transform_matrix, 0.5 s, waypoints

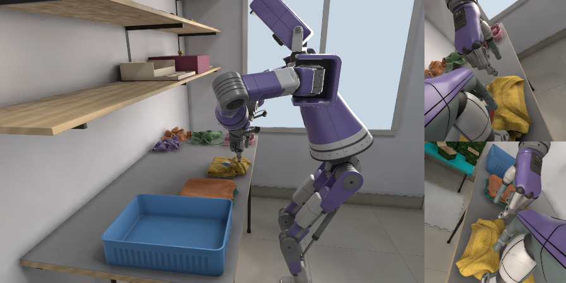R 305 -101 93, 0 0 -100, 33 94 0, 24, tips 15 19 124, 15 74 125, 6 43 74, -10 40 66. L 320 33 94, 0 0 -100, -21 98 0, 23, tips 15 -20 124, 15 -73 126, 6 -43 74, -10 -40 66. Base. Camera 191 1211 569, 20 -93 -32, -98 -20 -3
right matrix: -0.945 0.328 0.004 0.305 0.328 0.945 0.001 -0.101 -0.003 0.002 -1.000 0.093; gripper: 0.024; thumb: 0.015 0.019 0.124; index: 0.015 0.074 0.125; middle: 0.006 0.043 0.074; ring: -0.010 0.040 0.066
left matrix: -0.978 -0.209 0.003 0.320 -0.209 0.978 -0.003 0.033 -0.002 -0.004 -1.000 0.094; gripper: 0.023; thumb: 0.015 -0.020 0.124; index: 0.015 -0.073 0.126; middle: 0.006 -0.043 0.074; ring: -0.010 -0.040 0.066
base: 0.000 0.000 0.000

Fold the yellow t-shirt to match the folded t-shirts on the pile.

right matrix: -0.997 0.074 0.001 0.290 0.074 0.997 -0.003 -0.097 -0.001 -0.003 -1.000 0.074; gripper: 0.011; thumb: 0.016 0.030 0.123; index: 0.016 0.063 0.124; middle: 0.006 0.043 0.072; ring: -0.010 0.040 0.064
left matrix: -0.997 0.080 0.003 0.307 0.080 0.997 0.001 0.030 -0.003 0.001 -1.000 0.074; gripper: 0.019; thumb: 0.015 -0.022 0.124; index: 0.015 -0.072 0.126; ring: -0.010 -0.040 0.065
